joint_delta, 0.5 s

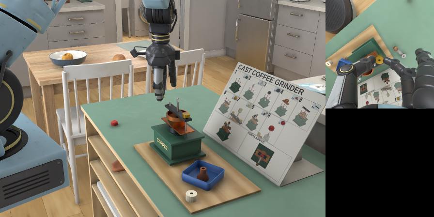R joints -6 38 20 102 -18 43 -6, 689 244 989, 1 0 -100, 75 66 1, 18, tips 0 -23 176, 30 100 174, 0 18 178, -30 103 173. Torso joints 566. Camera -69 -703 1445, 58 71 -39, 78 -63 0

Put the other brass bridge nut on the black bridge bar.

R551504530497476512387485t500511496i500500500m500484494r500504498
